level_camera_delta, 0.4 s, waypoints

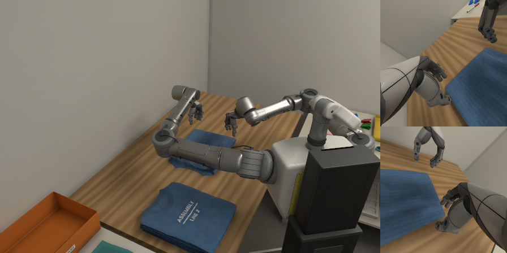R 214 946 1446, 0 100 -2, -27 2 96, 48, tips 13 18 134, 25 83 136, 7 83 135, -11 84 131. L 24 946 1559, -1 100 -2, -62 -2 -78, 49, tips 13 -18 134, 25 -83 135, 7 -83 136, -11 -84 132. Base. Camera 1073, 0 54 84, 100 1 0

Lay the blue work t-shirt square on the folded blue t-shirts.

R510536559495556500500t500500500i500500500m500500500r500500500 L519536535497492503501t500499500i500500500m500501500r500500500 B500500500
